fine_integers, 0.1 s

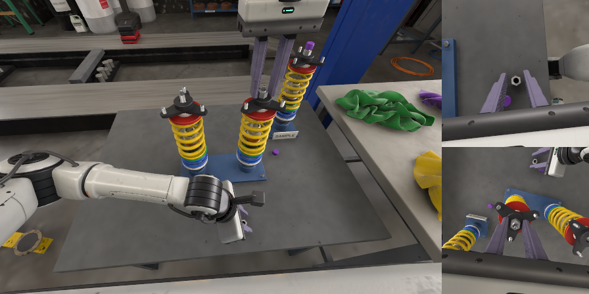R 481 -120 1050, 0 0 -100, -11 99 0, 30. L 285 -84 740, 4 -39 -92, -100 -10 0, 35. Base. Head -3 52. Camera 145 -4 1284, 61 -4 -79, -6 -100 0
48130,-11969,105034,-1727,31360,20,3018,28459,-8364,73985,21005,-19069,4316,3535,0,0,0,-609,9091

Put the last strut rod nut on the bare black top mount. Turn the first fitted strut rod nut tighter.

48132,-11975,105033,-1606,31366,17,918,28454,-8368,73979,21005,-19068,4314,935,-1,-4,-4,-613,9089
